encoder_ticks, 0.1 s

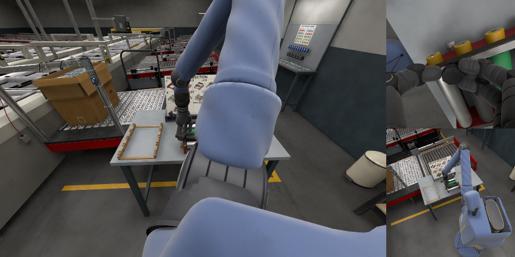R joints 6 135 -53 129 -32 14 -152, 311 -709 100, -1 0 -100, -12 -99 0, 23, tips 0 -24 159, 15 21 160, -15 22 160. Torso joints 672. Base. Head -74 37. Camera 76 -93 652, 22 -77 -60, -96 -28 0
2115,3584,1448,3516,1684,2202,322,23,0,-24,159,15,21,160,-15,22,160,672,0,0,2048,1208,2465

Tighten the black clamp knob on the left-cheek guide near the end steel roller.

2117,3582,1448,3516,1682,2202,344,16,0,-17,155,15,15,157,-15,16,157,672,0,0,2048,1209,2465
